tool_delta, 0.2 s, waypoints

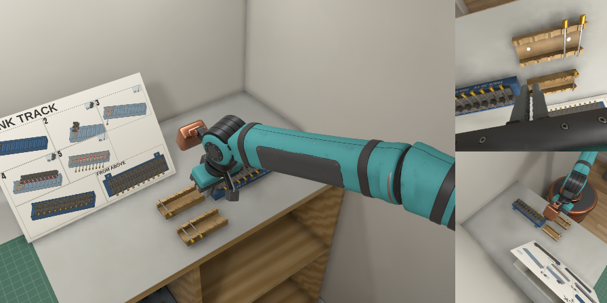R -50 744 745, -21 94 28, -81 -1 -59, 6. Camera 824, 0 64 77, 100 0 0

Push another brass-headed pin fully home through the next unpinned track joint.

R527428491501500500494
